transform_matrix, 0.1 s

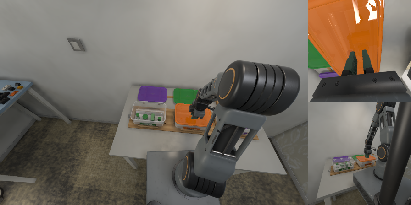R 381 -101 108, 2 0 -100, -99 14 -2, 17. Base. Head -2 52. Camera 16 164 724, 61 -2 -79, -3 -100 0
matrix: -0.140 -0.990 0.018 0.381 -0.990 0.140 -0.004 -0.101 0.001 -0.019 -1.000 0.108; gripper: 0.017
base: 0.000 0.000 0.000
head: -0.035 0.910

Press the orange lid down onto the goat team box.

matrix: -0.140 -0.990 0.007 0.402 -0.990 0.140 -0.001 -0.102 0.000 -0.007 -1.000 0.103
head: -0.037 0.910
